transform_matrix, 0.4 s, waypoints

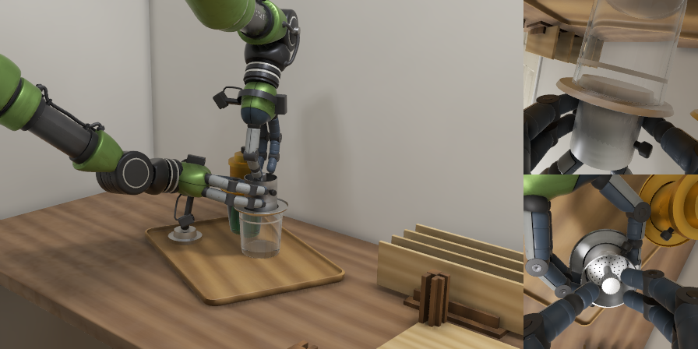R 600 -20 162, 10 5 -99, 93 35 11, 20, tips 0 -19 145, 12 18 146, -12 18 147. L 599 -14 115, 60 -78 -19, 77 63 -15, 53, tips 0 34 146, 12 -34 146, -12 -37 147. Base. Camera -383 -857 532, 73 62 -28, 65 -76 1
right matrix: -0.356 0.929 0.103 0.600 0.935 0.352 0.049 -0.020 0.009 0.114 -0.993 0.162; gripper: 0.020; thumb: 0.000 -0.019 0.145; index: 0.012 0.018 0.146; middle: -0.012 0.018 0.147
left matrix: -0.235 0.765 0.599 0.599 0.055 0.626 -0.778 -0.014 -0.970 -0.150 -0.190 0.115; gripper: 0.053; thumb: 0.000 0.034 0.146; index: 0.012 -0.034 0.146; middle: -0.012 -0.037 0.147
base: 0.000 0.000 0.000

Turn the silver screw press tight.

right matrix: -0.983 0.181 0.022 0.603 0.182 0.978 0.105 -0.022 -0.002 0.107 -0.994 0.163; index: 0.012 0.017 0.146
left matrix: -0.238 0.765 0.599 0.599 0.055 0.626 -0.778 -0.014 -0.970 -0.152 -0.191 0.114; gripper: 0.038; thumb: 0.000 0.023 0.143; index: 0.012 -0.023 0.145; middle: -0.012 -0.025 0.145
